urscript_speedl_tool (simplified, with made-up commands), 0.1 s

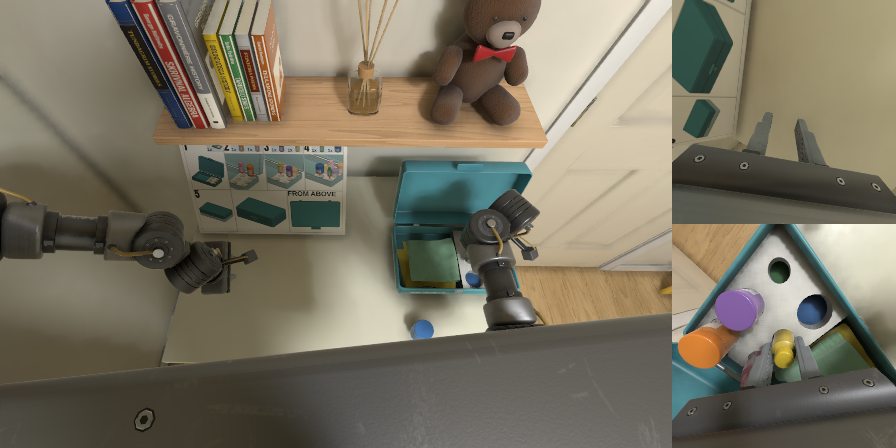R 364 764 346, 0 100 0, -52 0 -85, 30. L -259 734 295, 0 93 37, 3 37 -93, 32. Base. Head -6 60. Camera 1619, 0 87 50, 100 0 0

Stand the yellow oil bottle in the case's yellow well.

right: speedl(in_tool([0.000, 0.000, 0.000, 0.00, 0.00, 0.00]), a=5)
right: rq_move(162)
left: speedl(in_tool([0.000, 0.000, 0.000, 0.00, 0.00, 0.00]), a=5)
left: rq_move(180)
set_base([0.000, 0.000, 0.00])
set_head([0.00, 0.00])
